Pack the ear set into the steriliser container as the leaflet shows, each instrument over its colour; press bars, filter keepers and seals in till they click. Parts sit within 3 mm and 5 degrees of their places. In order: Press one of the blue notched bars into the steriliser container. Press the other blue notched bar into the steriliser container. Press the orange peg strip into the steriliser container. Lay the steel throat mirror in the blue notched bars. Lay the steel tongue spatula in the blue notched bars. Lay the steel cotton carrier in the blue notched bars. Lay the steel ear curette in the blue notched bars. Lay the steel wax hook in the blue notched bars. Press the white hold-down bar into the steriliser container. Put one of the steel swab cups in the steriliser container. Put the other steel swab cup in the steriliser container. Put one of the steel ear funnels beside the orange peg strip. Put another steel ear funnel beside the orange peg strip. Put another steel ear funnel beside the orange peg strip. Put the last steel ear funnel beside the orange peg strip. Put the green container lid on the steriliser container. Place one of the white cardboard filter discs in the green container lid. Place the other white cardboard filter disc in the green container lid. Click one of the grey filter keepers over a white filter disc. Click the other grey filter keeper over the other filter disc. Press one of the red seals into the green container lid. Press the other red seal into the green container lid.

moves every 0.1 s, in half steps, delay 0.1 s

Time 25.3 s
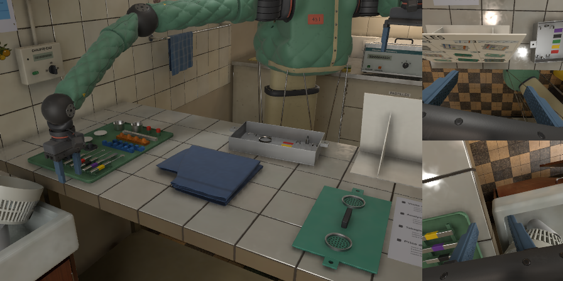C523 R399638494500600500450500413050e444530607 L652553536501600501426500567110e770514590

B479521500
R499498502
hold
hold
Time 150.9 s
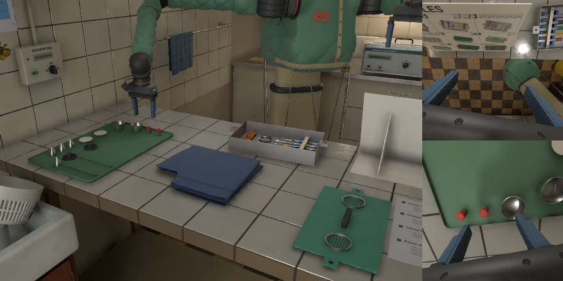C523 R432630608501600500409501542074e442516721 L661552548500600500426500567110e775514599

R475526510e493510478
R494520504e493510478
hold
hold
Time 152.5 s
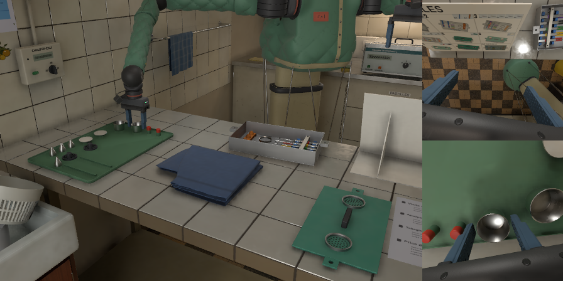C523 R425643611500600500409500542060e441519717 L661552548500600500426500567110e776514600

R503496504500500500460
R503496504500500500460
R501496503500500500460
R502496501500500500490
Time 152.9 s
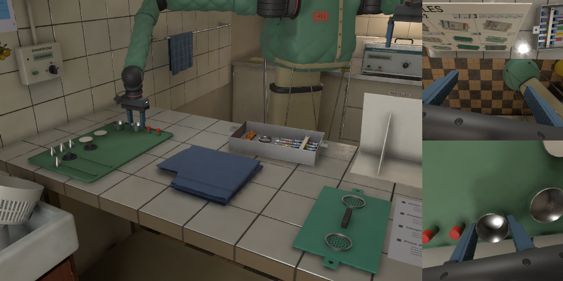C523 R425643612500600500409500542048e441519717 L661552548500600500426500567110e776514600

R502496501500500500490
R501496503500500500490
hold
hold
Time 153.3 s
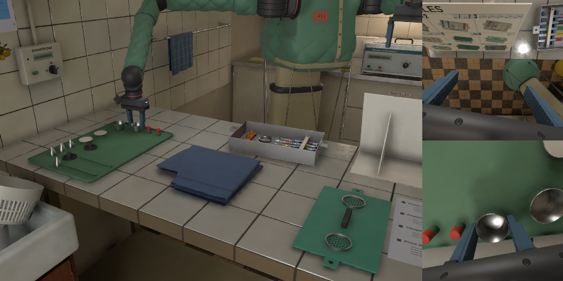C523 R425643611500600500409500542048e441519717 L661552548500600500426500567110e776514599

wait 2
R502484501
R504470502
R504450502e503496511
R506432501e505494516
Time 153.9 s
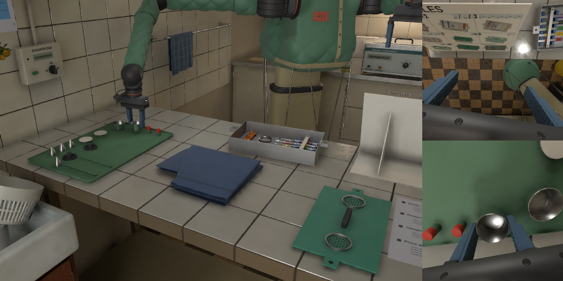C523 R425640611500600500409500542048e441518718 L661552548500600500426500567110e776514599

R522420500e507488522
R540420496e505484516
R571438489500500500500e501488503
R597456482e496490487
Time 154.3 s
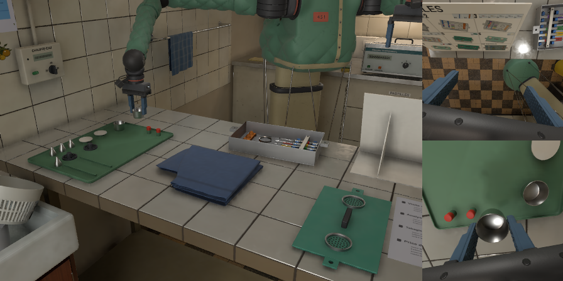C523 R429625611500600500409500542048e443516725 L661552549500600500426500567110e776514600

R616478479e490500470
R625492476e486504461
R625498479e484508452
R627498480e483512446
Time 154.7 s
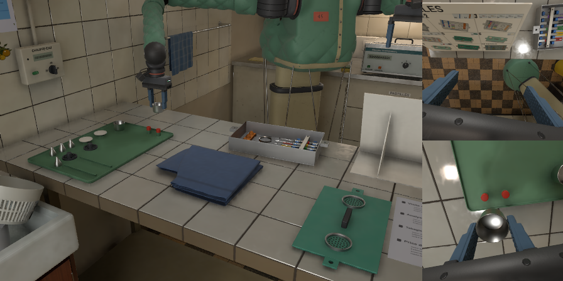C523 R453620606499600500409499542048e442514722 L661552548500600500426500567110e775514599

R627498480e481514436
R631498477e479514418
R631500477e478518410
R626504477e480520398
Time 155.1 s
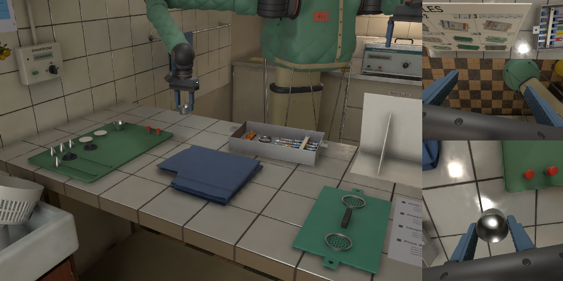C523 R481620601500600500409500542048e439516710 L661552548500600500426500567110e775514599

R629506476e482520385
R628506478e487520372
R629508481e492520361
R628506478e502520351
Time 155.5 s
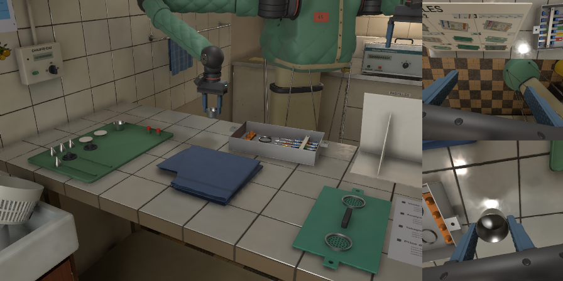C523 R508622595500600500409499542048e436521688 L661552548500600500426500567110e775514599

R630512479
R628512478
R616514480
R603512483
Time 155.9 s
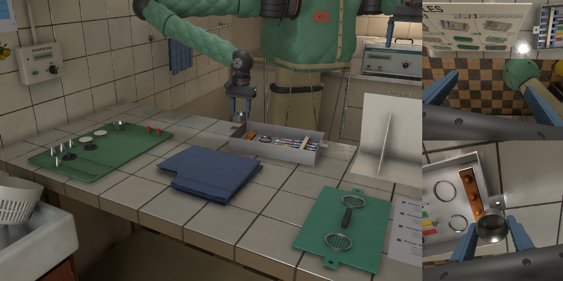C523 R535625590499600500409499542048e438525655 L661552548500600500426500567110e775514599

R585510487
R566506493
R545502496
R526500498
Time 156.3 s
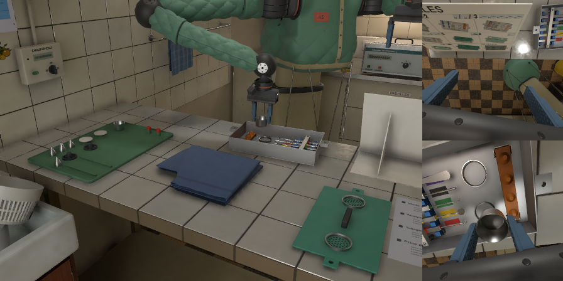C523 R554628586500600500409500542048e445529631 L661552548500600500426500567110e775514599

R513500500
hold
hold
R501508503e505498485
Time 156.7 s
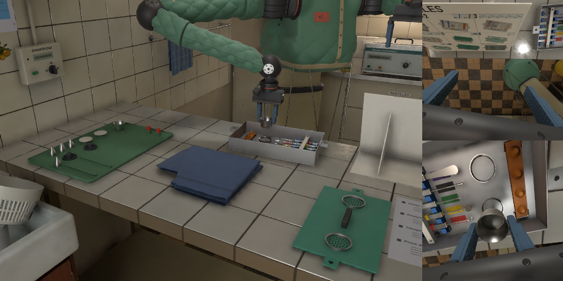C523 R558628586500600500409500542048e446530626 L661552548500600500426500567110e775514599

R501522503e511504479
R502538501e511508474
R501548503
R501544503
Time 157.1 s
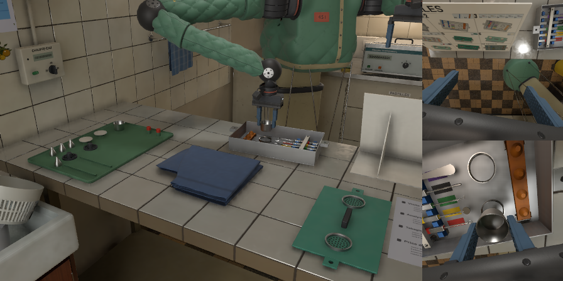C523 R558634586500600500409500542048e448531624 L661552548500600500426500567110e775514599

R503534504
R501524503
R501516503
hold
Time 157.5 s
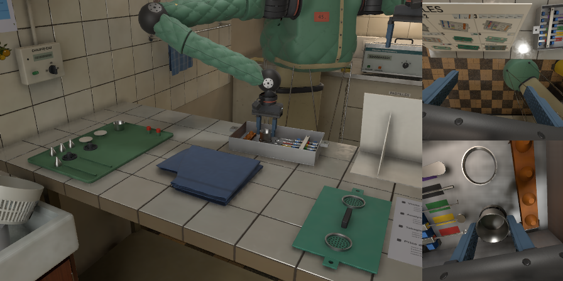C523 R557642586500600500409500542048e449533621 L661552548500600500426500567110e775513599

hold
hold
R501498503500500500510
R501498503500500500508
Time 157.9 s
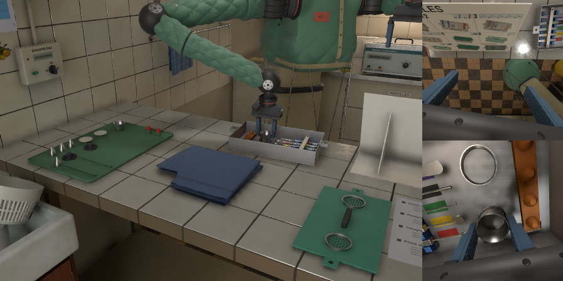C523 R558643586500600500409500542048e449533621 L661552548500600500426500567110e775513599

hold
hold
R503492504
R503482504
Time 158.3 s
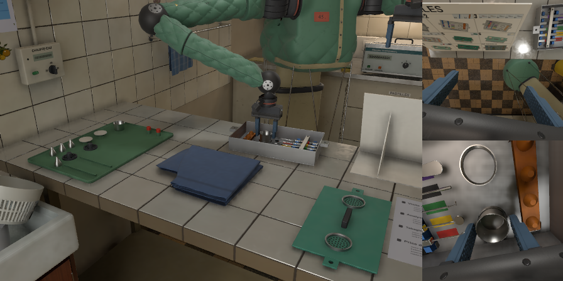C523 R557643586500600500409500542056e449533621 L661552548500600500426500567110e775513599

R501462503
R501442503
R494428504
R478424507
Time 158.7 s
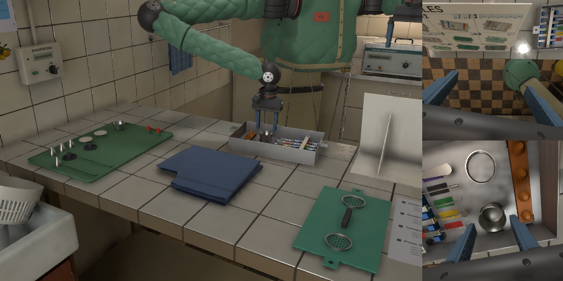C523 R557634586500600500409500542056e448531624 L661552548500600500426500567110e775513599

R449434512500500500522
R415460522
R389480524
R379492526e471484645
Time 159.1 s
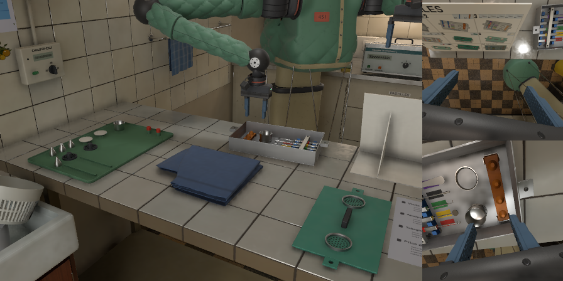C523 R543623589500600500409500542056e440526643 L661552548500600500426500567110e775513599

R376496527e482492641
R378498528
R379498526
R377498525
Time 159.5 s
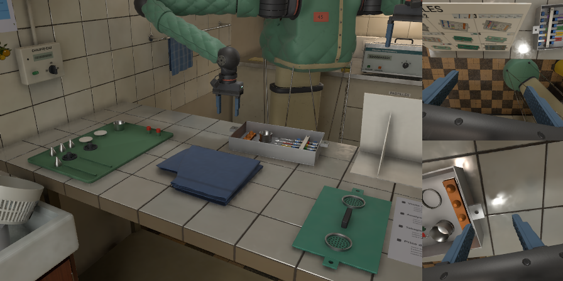C523 R517623594501600500409501542075e435523676 L661552549500600500426500567110e775514599

R376498527e506482602
R375498528e512488591
R375500528e512486582
R375500528e514490565
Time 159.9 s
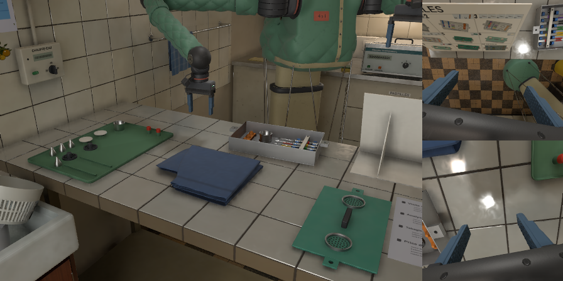C523 R490623599501600500409501542078e437518701 L661552548500600500426500567110e775513599

R376500527e513492558
R377502525e511494544
R379504526e510494534
R381506527e507494522
